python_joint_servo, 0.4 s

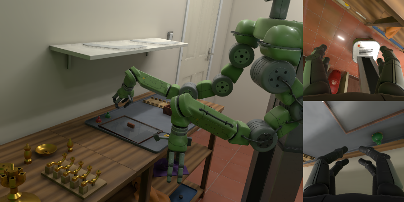R joints 11 20 34 51 125 99 103, 658 -415 82, 27 -46 -84, 84 55 -4, 26, tips 18 -21 146, 18 21 146, -18 21 146, -18 -21 147. L joints 4 -52 83 81 120 148 -154, 363 217 86, 0 0 -100, 0 -100 0, 126, tips 18 74 147, 18 -74 147, -18 -74 147, -18 74 147. Torso joints 715. Base. Camera 470 1127 657, 1 -95 -33, -99 -4 11
right.servo_j([0.195, 0.347, 0.590, 0.893, 2.190, 1.735, 1.795])
right.gripper.move(0.026)
right.move_thumb(0.018, -0.021, 0.146)
right.move_index(0.018, 0.021, 0.146)
right.move_middle(-0.018, 0.021, 0.146)
right.move_ring(-0.018, -0.021, 0.147)
left.servo_j([0.071, -0.904, 1.456, 1.416, 2.090, 2.584, -2.692])
left.gripper.move(0.126)
left.move_thumb(0.018, 0.074, 0.147)
left.move_index(0.018, -0.074, 0.147)
left.move_middle(-0.018, -0.074, 0.147)
left.move_ring(-0.018, 0.074, 0.147)
torso.move(0.715)
base.move(0.000, 0.000, 0.000)

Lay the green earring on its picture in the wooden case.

right.servo_j([0.175, 0.545, 0.443, 0.760, 2.386, 1.499, 1.717])
left.servo_j([0.071, -0.906, 1.457, 1.417, 2.090, 2.584, -2.693])
